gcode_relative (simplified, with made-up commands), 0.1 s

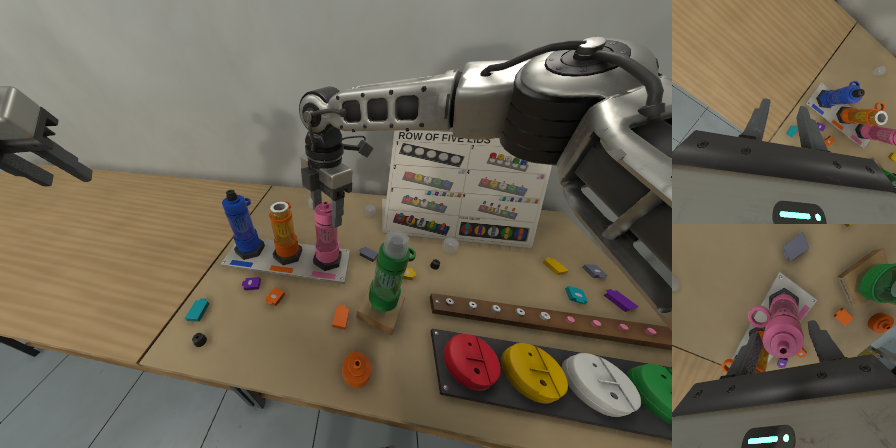R 522 -25 967, 0 0 -100, -85 -52 0, 65. L 459 365 1112, 49 9 -87, 18 -98 0, 39. Base. Head -5 40. Camera 125 -8 1267, 76 -7 -64, -9 -100 0

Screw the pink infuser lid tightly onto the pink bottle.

T1 G91 G1 X-0.3 Y0.8 Z0.1 A0.4 B0.1 C11.9 S64.9
